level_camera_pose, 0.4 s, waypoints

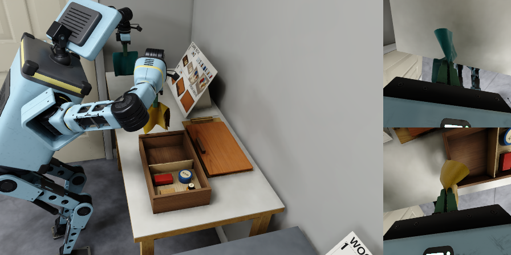R -105 693 1138, 0 100 1, 24 1 -97, 3. L -316 688 1639, -1 100 0, 30 0 -95, 3. Base. Camera 920, 4 58 82, 100 -7 0
R474673534500600501524501403003 L421672660499600500530500405003 B500500500

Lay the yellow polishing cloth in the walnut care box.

R487674512501600500526500403005 L421672660499600500530500405002
